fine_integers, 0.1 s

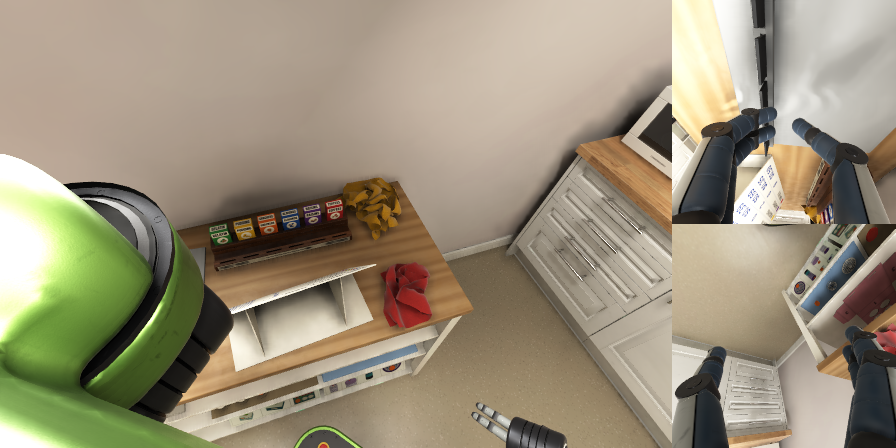R 368 -239 123, 32 17 -93, -1 98 18, 126, tips 0 -75 146, 12 74 147, -12 74 147. L 128 740 99, 15 -23 -96, 74 67 -5, 17, tips 0 18 146, 12 -16 146, -12 -16 147. Base. Head 32 52. Camera 94 42 975, 52 33 -79, 53 -85 0
36776,-23942,12259,290,28076,2500,12610,0,-7485,14559,1152,7364,14673,-1152,7365,14673,12784,74026,9887,11726,26573,-2234,1679,0,1772,14555,1151,-1607,14646,-1152,-1625,14659,0,0,0,5592,9083

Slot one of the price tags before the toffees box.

36764,-23943,12262,294,28091,2500,12610,0,-7483,14560,1152,7360,14675,-1152,7360,14675,8068,75090,8982,11712,26834,-2151,1716,0,1801,14563,1152,-1608,14659,-1152,-1663,14670,-20,10,2,5576,9083
